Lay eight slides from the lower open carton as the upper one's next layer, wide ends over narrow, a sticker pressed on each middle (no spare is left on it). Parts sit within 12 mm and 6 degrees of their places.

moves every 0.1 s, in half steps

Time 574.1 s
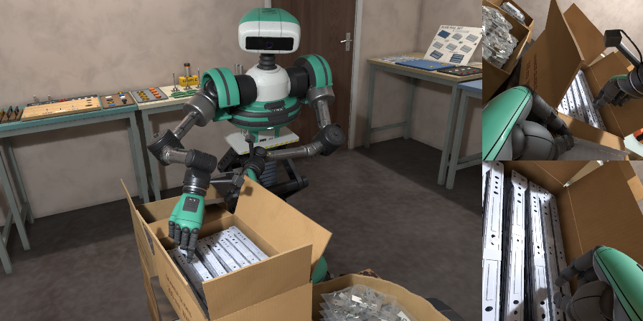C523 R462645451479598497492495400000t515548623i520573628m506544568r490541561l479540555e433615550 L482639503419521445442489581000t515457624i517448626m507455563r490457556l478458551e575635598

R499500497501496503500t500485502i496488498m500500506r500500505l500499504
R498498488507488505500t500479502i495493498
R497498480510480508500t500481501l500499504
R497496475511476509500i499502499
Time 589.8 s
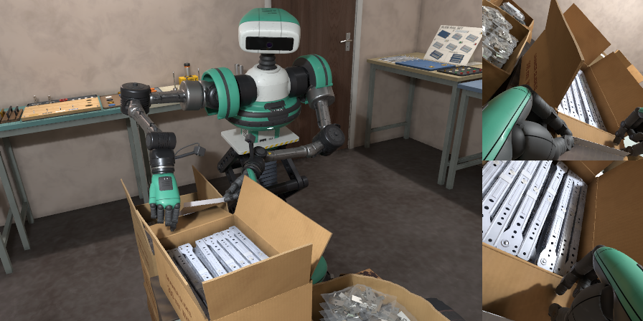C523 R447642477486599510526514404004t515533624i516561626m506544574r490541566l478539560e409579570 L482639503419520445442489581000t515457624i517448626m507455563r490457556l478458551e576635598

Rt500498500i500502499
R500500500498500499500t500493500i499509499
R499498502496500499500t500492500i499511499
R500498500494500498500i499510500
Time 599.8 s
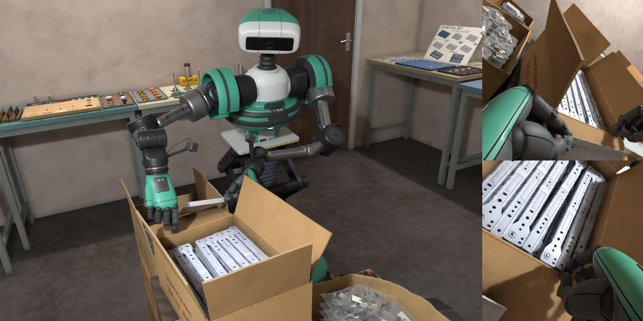C523 R445639476483596524536529411000t522569607i521581625m506544574r490541566l479539560e416604562 L482639503419520445442489581000t515457624i517448625m507455563r490457556l478458551e576635598

R501500498
R501500496i501501501
Ri501502500
Ri501504500
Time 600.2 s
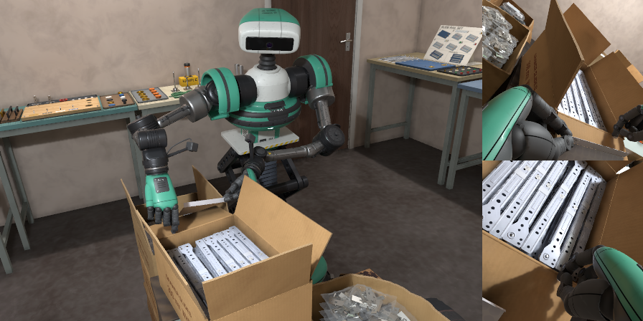C523 R445639476483596524536529411000t522569607i521580626m506544574r490541566l479539560e416604562 L482639503419521445442489581000t515457624i517448625m507455563r490457556l478458551e576635598

hold
Ri500504500
Ri499505500
R501500498
R501500496i499505500
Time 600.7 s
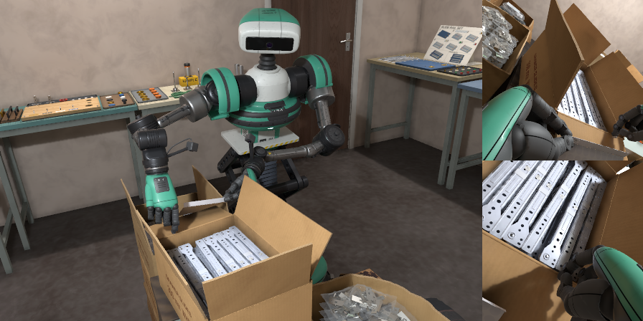C523 R445639476483596524536529411000t522569607i521581625m506544574r490541566l479539560e416604562 L482639503419520445442489581000t515457624i517448625m507455563r490457556l478458551e576635598

hold
hold
Ri500499500
R501500503i501498500
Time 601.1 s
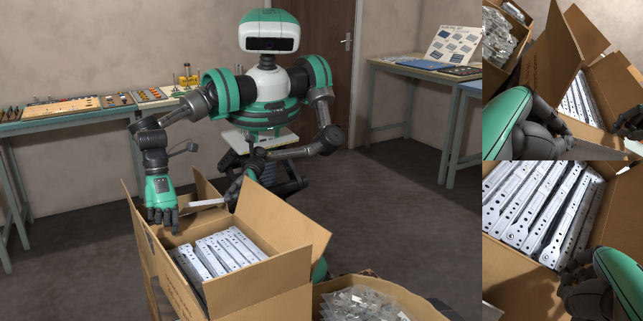C523 R445639475483596524536529411000t522569607i520584625m506544574r490541566l479539560e416604561 L482639503419521445442489581000t515457624i517448625m507455563r490457556l478458551e576635598

Ri501497500
R500500500
Ri500498500
hold
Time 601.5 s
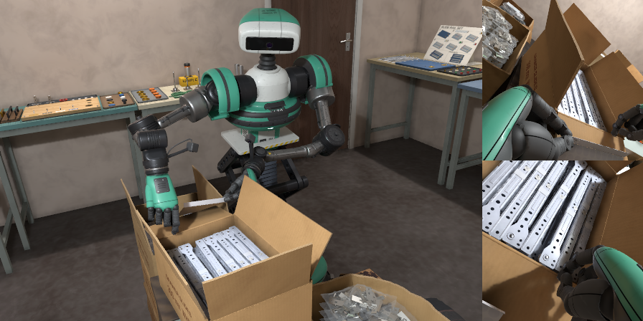C523 R445639475483596524536529411000t522569607i521582625m506544574r490541566l479539560e416604561 L482639503419521445442489581000t515457624i517448625m507455563r490457556l478458551e576635598

hold
R503500499
hold
Ri500501500
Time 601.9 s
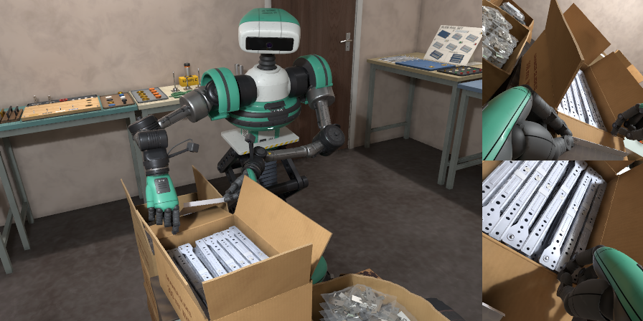C523 R446639475483596524536529411000t522569607i521580625m506544574r490541566l479539560e417605561 L482639503419521445442489581000t515457624i517448625m507455563r490457556l478458551e576635598

hold
hold
hold
hold
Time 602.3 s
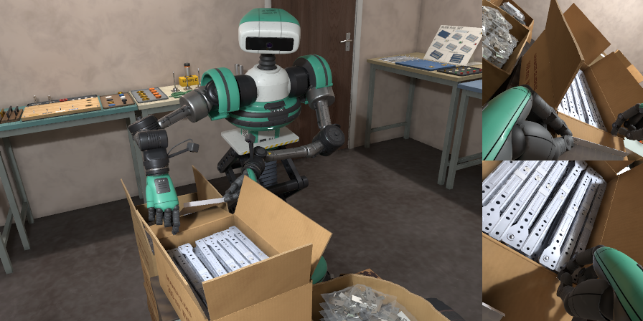C523 R446639475483596524536529411000t522569607i521581625m506544574r490541566l479539560e417605561 L482639503419521445442489581000t515457624i517448625m507455563r490457556l478458551e576635598

R501498498
hold
hold
R500500500
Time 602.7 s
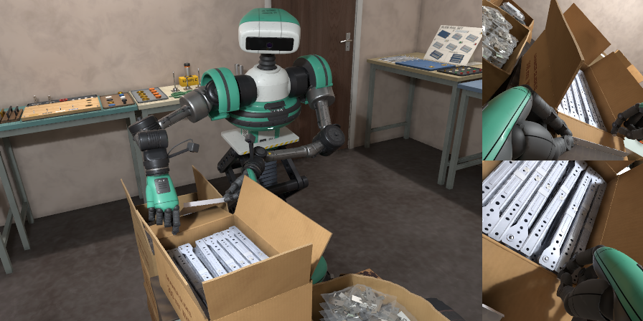C523 R446639475483596524536529411000t522569607i521581625m506544574r490541566l479539560e417605561 L482639503419521445442489581000t515457624i517448625m507455563r490457556l478458551e576635598

hold
hold
Lt504476489
hold
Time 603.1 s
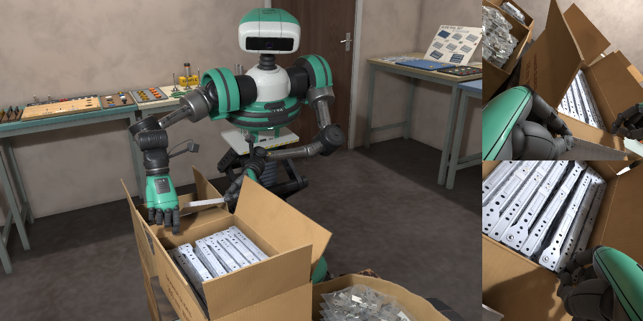C523 R446639475483596524536529411000t522569607i521581625m506544574r490541566l479539560e417605561 L482639503419521445442489581000t515457624i517448625m507455563r490457556l478458551e576635598

R499500502498500499500
R497502501494500498500
R495504502491500496500
R497504503487500495500
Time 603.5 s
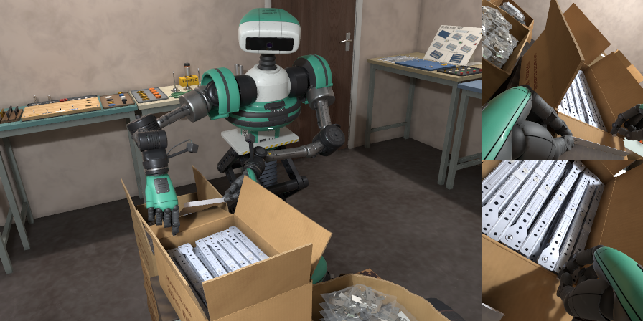C523 R445640475484597521536525410000t522569607i521581625m506544574r490541566l479539560e415603563 L482639503419520445442489581000t515457624i517448625m507455563r490457556l478458551e576635598

R500504504483500493500
R503506503483500493500i500501500e474480533
R503506503485500494500
R497506503489500496500
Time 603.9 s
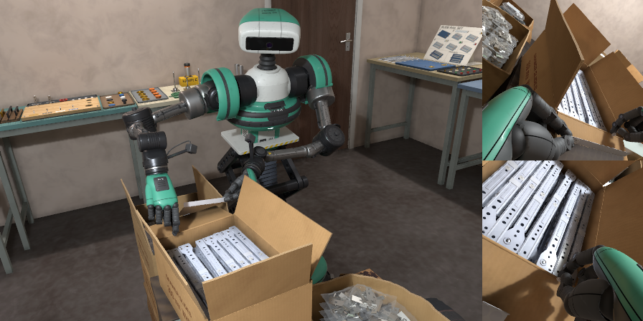C523 R446641475489599509537513408000t522569607i521582625m506544574r490541566l479539560e410601569 L482639504419520445442489581000t515457624i517448625m507455563r490457556l478458551e576635598

hold
hold
hold
hold
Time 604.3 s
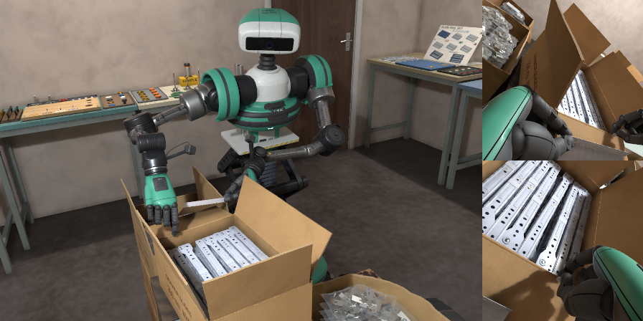C523 R446641475490599507538510408000t522569607i521582625m506544574r490541566l479539560e410604571 L482639503419521445442489581000t515457624i517448625m507455563r490457556l478458551e576635598

hold
hold
R499502502491500496500
R498506506483500493500
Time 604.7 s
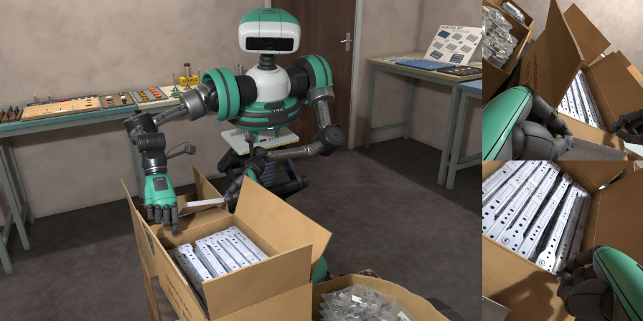C523 R446641475491599504538508408000t522569607i521582625m506544574r490541566l479539560e410606572 L482639503419520445442489581000t515457624i517448625m507455563r490457556l478458551e576635598

R496510509480500492500
R497508507480500492500i500499500
R497506503487502495500
Ri500497500
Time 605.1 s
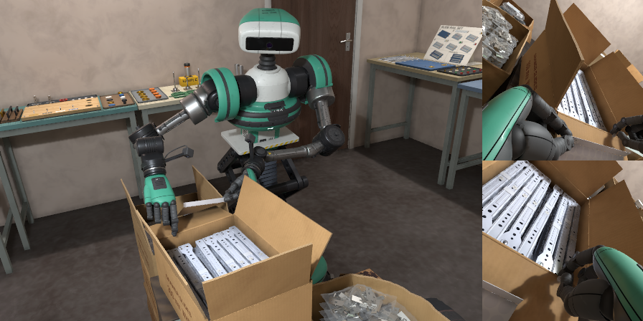C523 R445642476496600491537493407000t522569607i521583625m506544574r490541566l479539560e411618578 L482639503419521445442489581000t515457624i517448625m507455563r490457556l478458551e576635598

hold
Ri500496500
Ri500497500
hold
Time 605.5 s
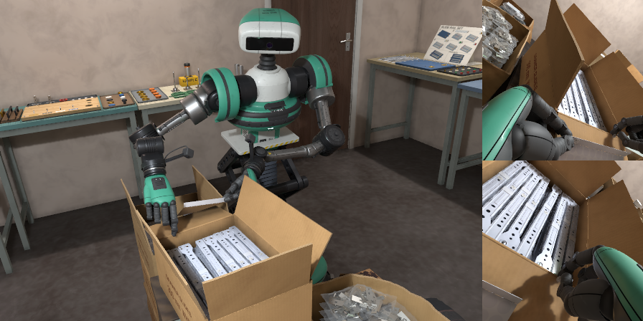C523 R445643475496599491537493407000t522569607i521582625m506544574r490541566l479539560e411618578 L483639503419520445442489581000t515457624i517448625m507455563r490457556l478458551e576635598

R499498502502500501500
R502494501504500501500i499498501
R503488497511498504500
R504482495519498507500i499498500
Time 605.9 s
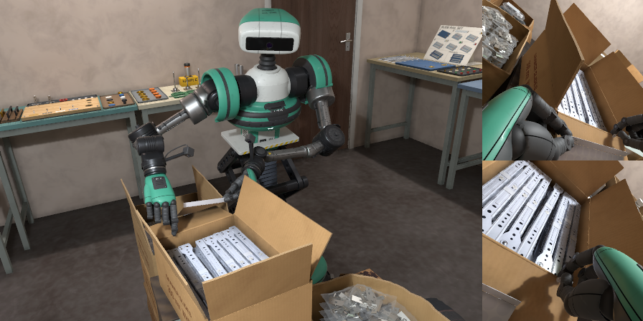C523 R446642475495600495538497407000t522569607i521581626m506544574r490541566l479539560e410615576 L482639503419521445442489581000t515457624i517448625m507455563r490457556l478458551e576635598

R505478493520500508500i499500500
R509476495520498508500i500502500e493396463
R507476494520498508500i501501500
R498480495514502508500i501501500
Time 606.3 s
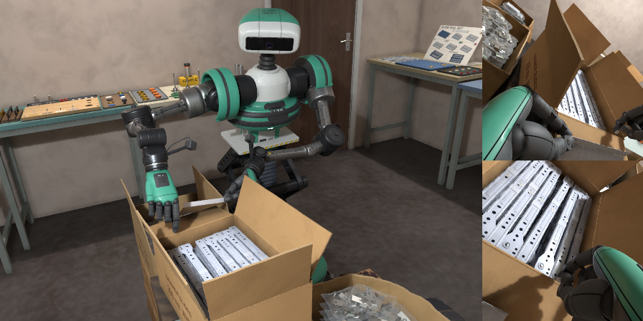C523 R447638475488599511539514409000t522569607i520581626m506544574r490541566l479539560e409593569 L482639503419521445442489581000t515457624i517448625m507455563r490457556l478458551e576635598

R493488497
hold
hold
hold
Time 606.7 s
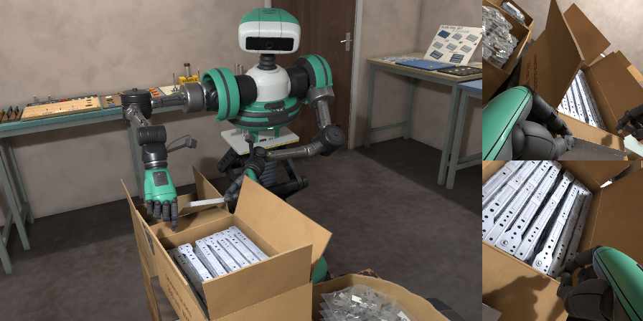C523 R446637475487598513537517409000t522569607i521582626m506544574r490541566l479539560e410583568 L482639503419521445442489581000t515457624i517448625m507455563r490457556l478458551e576635598

hold
R502498501
R504498501
R502498501
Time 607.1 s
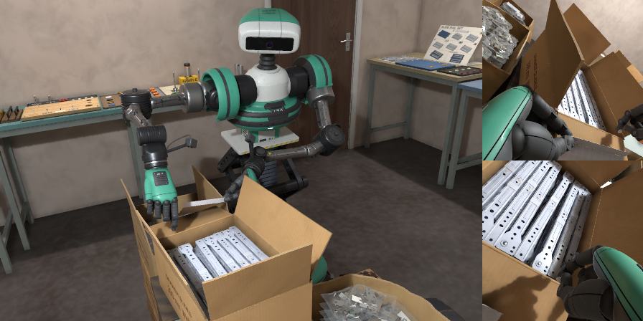C523 R446637475487598513537517409000t522569607i521582626m506544574r490541566l479539560e410583568 L482639503419520445442489581000t515457624i517448625m507455563r490457556l478458551e576635598

hold
hold
R509496478498498506500e523436481
R521494454495496513500e548402461
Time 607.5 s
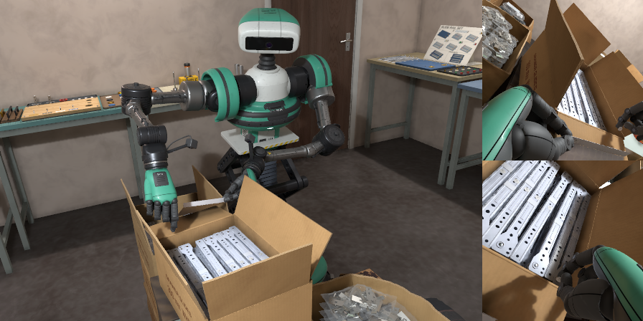C523 R446636473485598513537517409000t522569607i521582626m506544574r490541566l479539560e411578566 L482639503419521445442489581000t515457624i517448625m507455563r490457556l478458551e576635598

R535494439493494517500e567416445
R539498430493494519500e577450436
R540500423490494520500e584464437
R534506425490494520500
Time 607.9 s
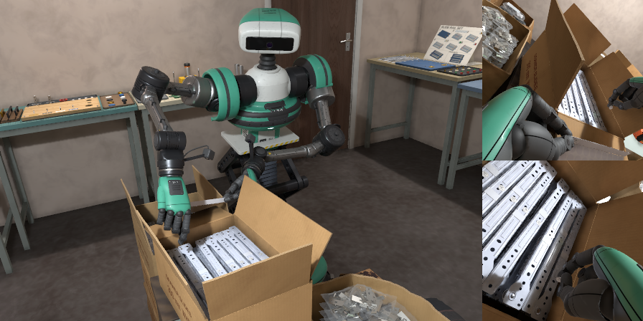C523 R453636457470595507539519410000t522569607i521582626m506544574r490541566l479539560e428565553 L482639503419521445442489581000t515457624i517448625m507455563r490457556l478458551e576635598

R528510429488494519500
R525516432489494517500
R522518435490496515500
R520516439490496515500
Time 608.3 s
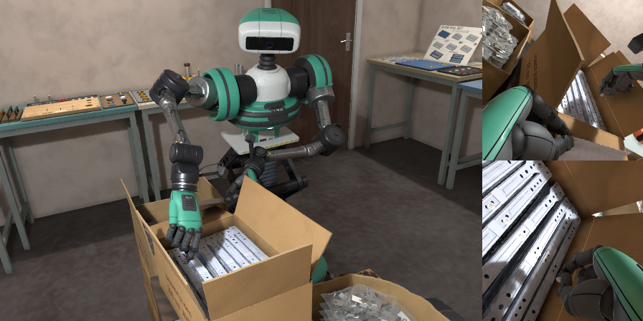C523 R458640443458591500540518410000t522569607i521582626m506544574r490541566l479539560e444567542 L482639503419521445442489581000t515457624i517448625m507455563r490457556l478458551e576635598

R513512458493496512500
R506504481
R500498496497500501500
hold
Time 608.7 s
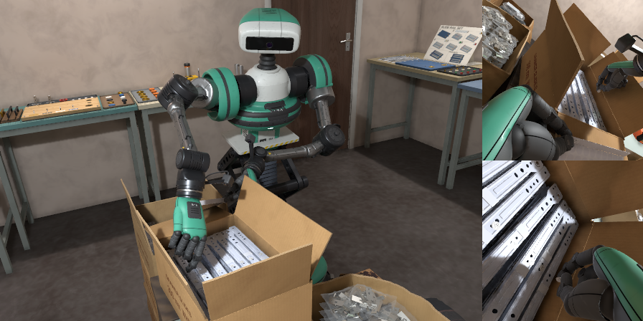C523 R459641438455589497540518410000t522569607i521582626m506544574r490541566l479539560e450570539 L482639503419521445442489581000t515457624i517448625m507455563r490457556l478458551e576635598

hold
hold
R497500501
R496500500
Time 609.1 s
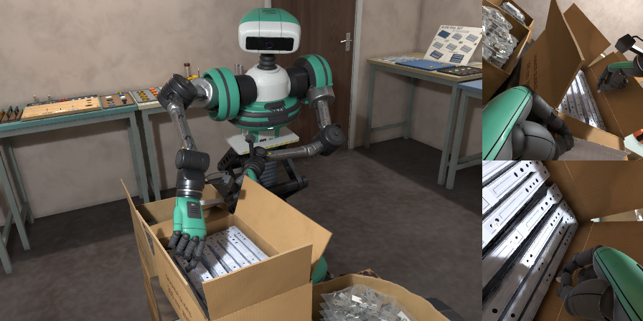C523 R459641438455589497540517410000t522569607i521582626m506544574r490541566l479539560e450570539 L482639503419521445442489581000t515457624i517448625m507455563r490457556l478458551e576635598

hold
hold
hold
hold
R499510497504500501500
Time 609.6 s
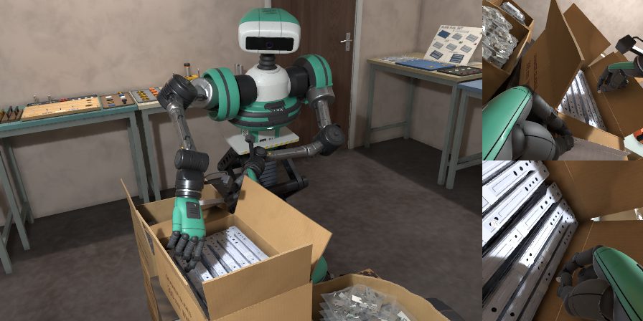C523 R459641438455589497540518410000t522569607i521582626m506544574r490541566l479539560e450570539 L482639503419521445442489581000t515457624i517448625m507455563r490457556l478458551e576635598

R499520497507500503500
R500526496509500504500
R500524494507500503500
R499516497
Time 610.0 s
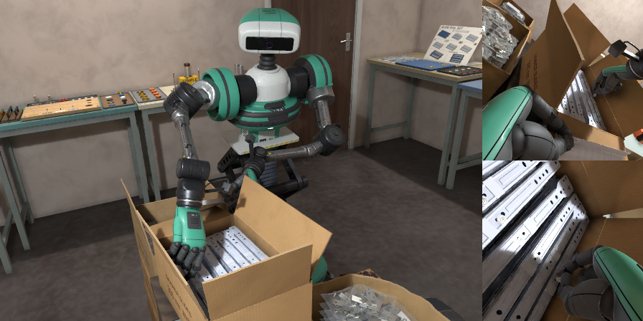C523 R458646437453588502539524411000t522569607i521582626m506544574r490541566l479539560e454575537 L482639503419521445442489581000t515457624i517448625m507455563r490457556l478458551e576635598

R500504500
hold
hold
hold
hold
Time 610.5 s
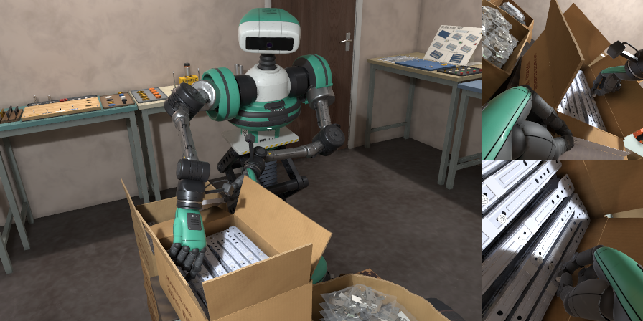C523 R458646437453588503539524411000t522569607i521582626m506544574r490541566l479539560e455576536 L482639503419521445442489581000t515457624i517448625m507455563r490457556l478458551e576635598

Ri501495500
Ri502498501
Ri502498501
Ri501498501
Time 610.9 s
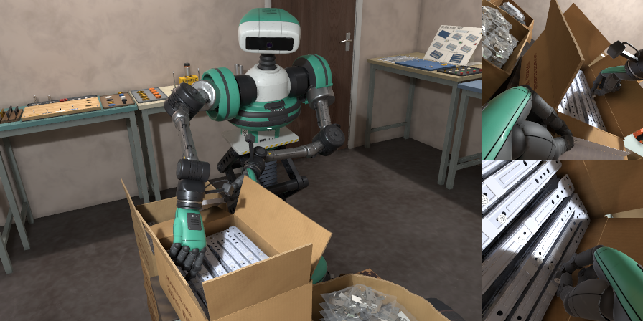C523 R458646437453588503539524411000t522569607i523579627m506544574r490541566l479539560e455576536 L482639503419521445442489581000t515457624i517448625m507455563r490457556l478458551e576635598

hold
hold
Ri500498501
hold
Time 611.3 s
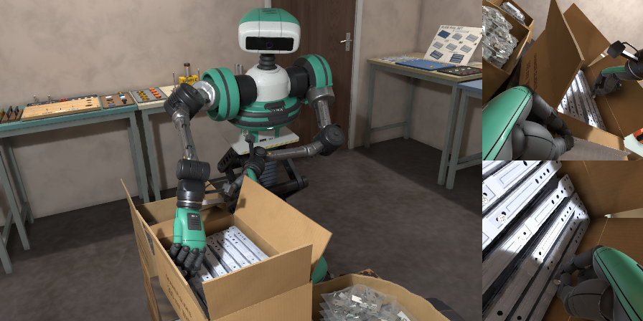C523 R458646437453588503539524411000t522568607i523577628m506544574r490541566l479539560e455576536 L482639503419521445442489581000t515457624i517448625m507455563r490457556l478458551e576635598

hold
Ri499495500
hold
Rt501501499i500495500
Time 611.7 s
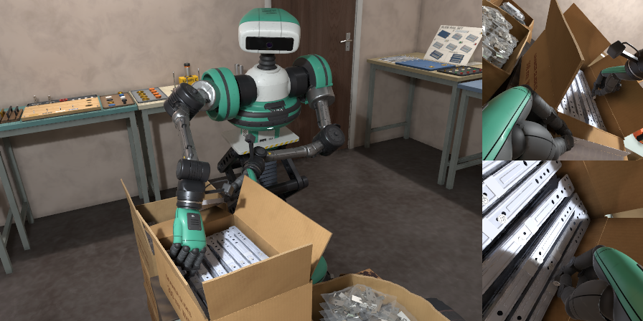C523 R458646437453588503539524411000t522567608i522575628m506544574r490541566l478539560e455576536 L482639503419521445442489581000t515457624i517448625m507455563r490457556l478458551e576635598

Rt501503498i500495500
Rt500503498
Ri499495499
Rt498496504
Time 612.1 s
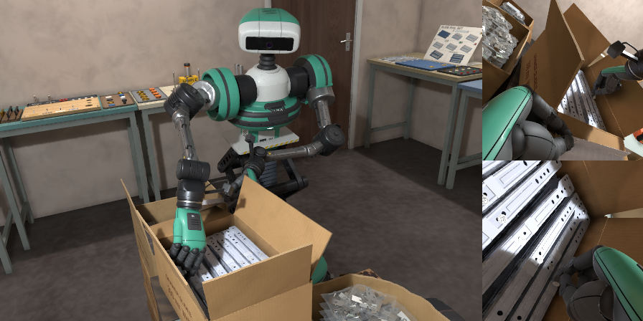C523 R458646437453588503539524411000t522568608i523574628m506544574r490541566l478539560e455576536 L482639503419521445442489581000t515457624i517448625m507455563r490457556l478458551e576635598

Rt498494505i499495499
hold
Rt499496503i500497500
Rt499497503i500497500
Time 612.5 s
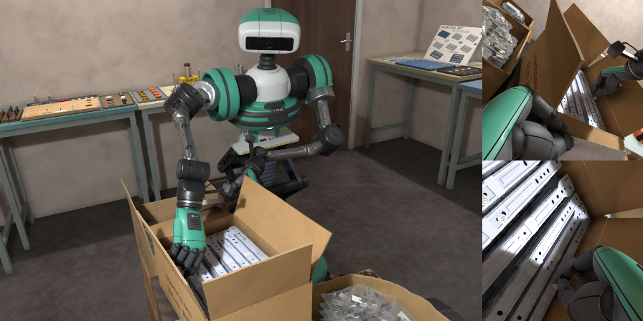C523 R458646437453588503539524411000t520562612i522571628m506544574r490541566l478539560e455576536 L482639503419521445442489581000t515457624i517448625m507455563r490457556l478458551e576635598

Ri500497500
Ri500496499
Rt499498501i500496499
Rt499498502i500496500
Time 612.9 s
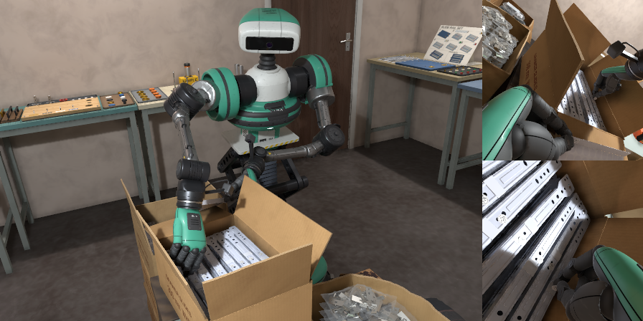C523 R458646437453588503539524411000t520560615i522567627m506544574r490541566l478539560e455576536 L482639503419521445442489581000t515457624i517448625m507455563r490457556l478458551e576635598

hold
Rt499498501
Ri499495499
Ri499495499
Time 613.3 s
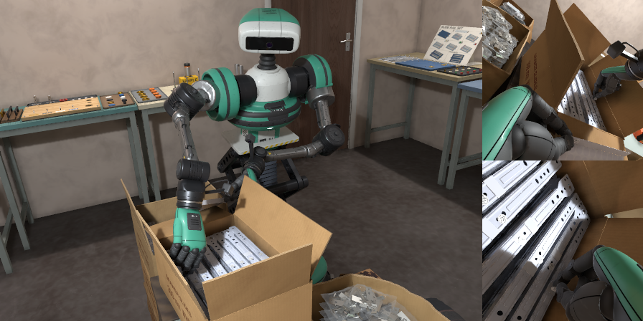C523 R458646437453588503539524411000t519558616i522566628m506544574r490541566l478539560e455576536 L482639503419521445442489581000t515457624i517448625m507455563r490457556l478458551e576635598

Ri499495499
Ri500495499
Ri500495499
Rt501502500i500499500
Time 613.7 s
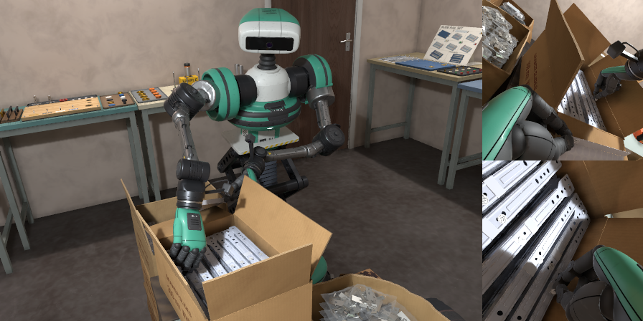C523 R458646437453588503539524411000t519557616i522563627m506544574r490541566l478539560e455576536 L482639503419521445442489581000t515457624i517448625m507455563r490457556l478458551e576635598

Rt501504499
hold
Rt500501500
Rt500499501
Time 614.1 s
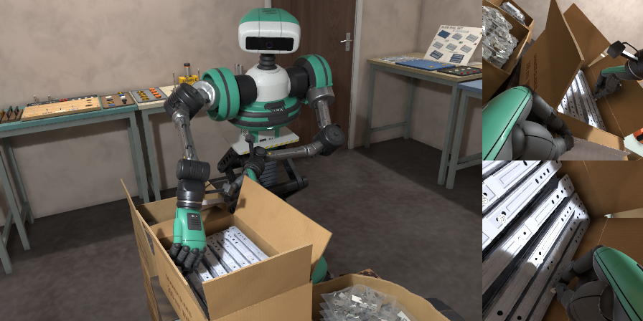C523 R458646437453588503539524411000t519558617i522564628m506544574r490541566l478539560e455576536 L482639503419521445442489581000t515457624i517448625m507455563r490457556l478458551e576635598

hold
Rt500499500
Rt500500499
hold
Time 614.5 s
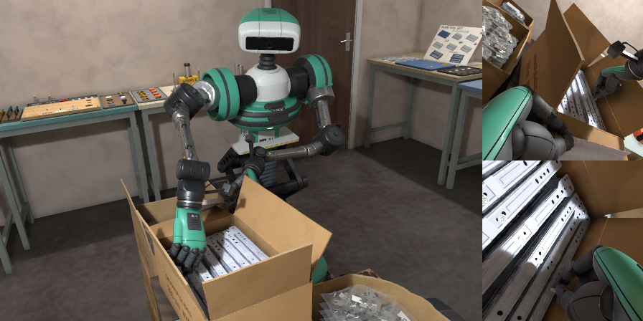C523 R458646437453588503539524411000t518556617i522564628m506544574r490541566l478539560e455576536 L482639503419521445442489581000t515457624i517448625m507455563r490457556l478458551e576635598

hold
hold
hold
hold
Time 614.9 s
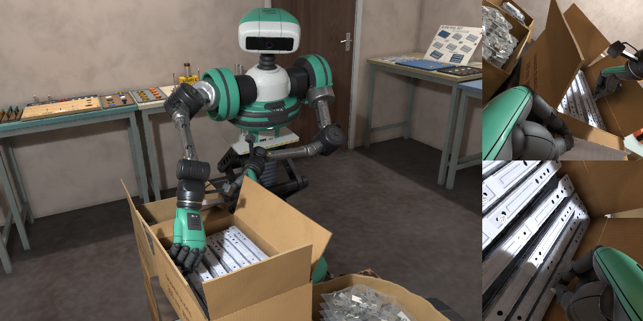C523 R458646437453588503539524411000t518556617i522564628m506544574r490541566l478539560e455576536 L482639503419521445442489581000t515457624i517448625m507455563r490457556l478458551e576635598

hold
Rt502506497
hold
hold
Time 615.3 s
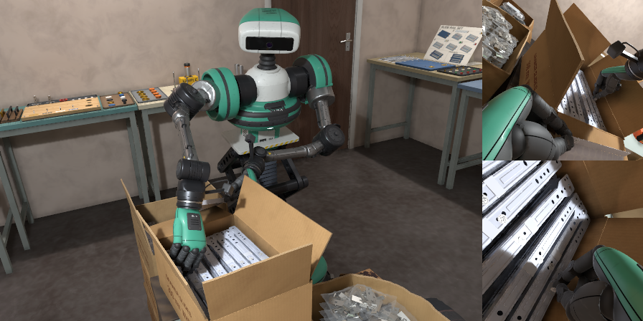C523 R458646437453588503539524411000t519558616i522565628m506544574r490541566l478539560e455576536 L482639503419521445442489581000t515457624i517448625m507455563r490457556l478458551e576635598

hold
Rt501504498
hold
hold
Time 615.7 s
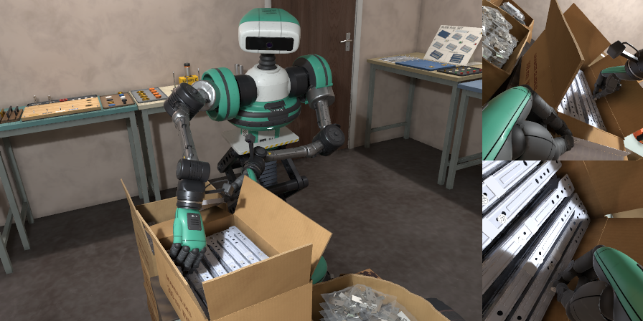C523 R458646437453588503539524411000t519558616i522565628m506544574r490541566l478539560e455576536 L482639503419521445442489581000t515457624i517448625m507455563r490457556l478458551e576635598

hold
hold
R501502496
R503506493
R504508491
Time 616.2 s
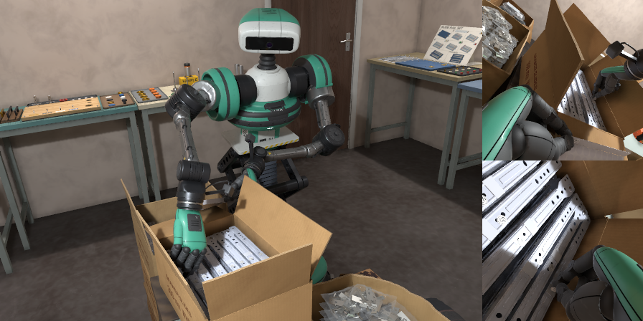C523 R459647436453588502540524411000t519558616i522565628m506544574r490541566l478539560e456577536 L482639503419521445442489581000t515457624i517448625m507455563r490457556l478458551e576635598

R502508490496500499500
R502504490489500496500
R499506493480500492500
R496508494468500487500
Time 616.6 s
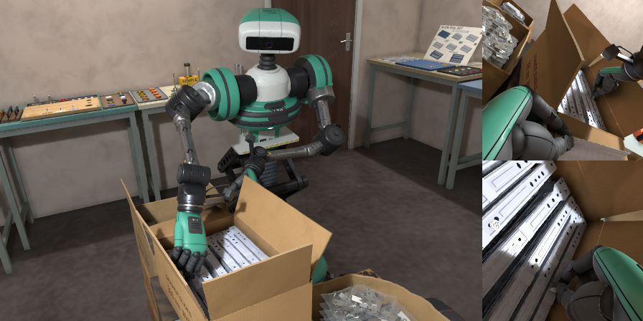C523 R459648434455589495540515410000t519558617i522565628m506544574r490541566l479539560e454577536 L483639503419520445442489581000t515457624i517448625m507455563r490457556l478458551e576635598

R496508499463500485500
R499508502475500488500
hold
Lt502476489
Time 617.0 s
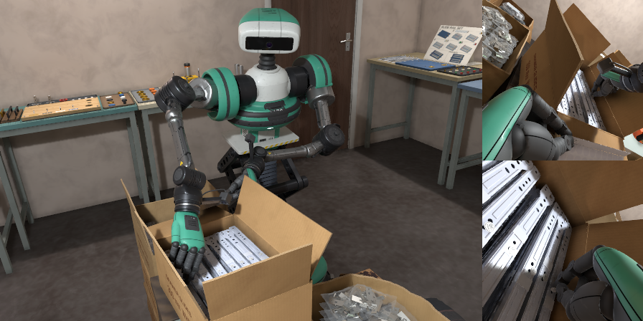C523 R459649434462590479541496409000t519558616i522565628m506544574r490541566l479539560e448571539 L482639504419520445442489581000t515457624i517448625m507455563r490457556l478458551e576635598

hold
hold
hold
hold
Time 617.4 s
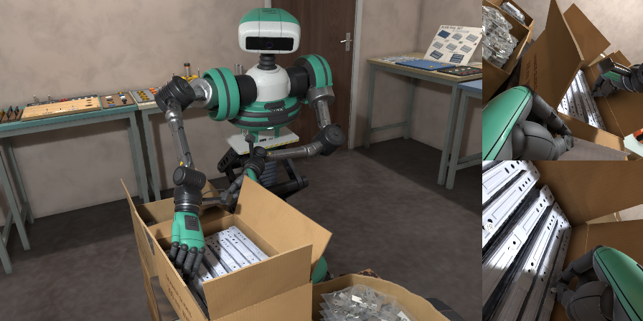C523 R459649434463590479541496409000t519558617i521565628m506544574r490541566l479539560e448571539 L482639503419520445442489581000t515457624i517448625m507455563r490457556l478458551e576635598

hold
hold
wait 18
R500504500
R500506500
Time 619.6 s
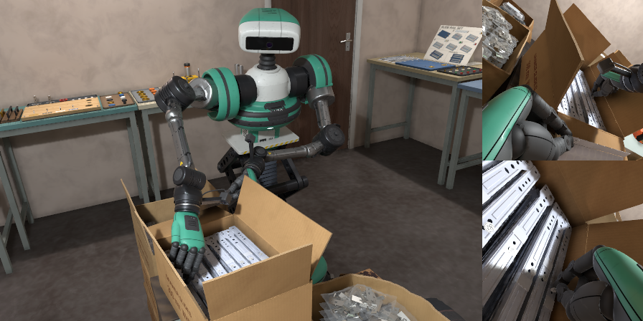C523 R459649433463590479541496409000t519558617i521565628m506544574r490541566l479539560e448571539 L482639503419520445442489581000t515457624i517448625m507455563r490457556l478458551e576635598

R501508498500500500500
R501508496496500499500i500498500
R500510496489500496500
R499510497485500494500
